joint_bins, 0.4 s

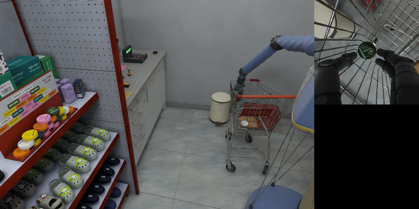R joints 74 56 -139 57 -25 11 -40, 681 -847 568, 11 -13 -99, -84 51 -16, 52, tips 0 -38 176, 15 37 179, -15 37 178. Torso joints 774. Base. Camera 226 1291 1803, 49 -69 -53, -83 -55 -5

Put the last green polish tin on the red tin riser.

115 126 143 117 125 129 121 88 128 128 128 128 128 128 128 128 128 127 128 128 128
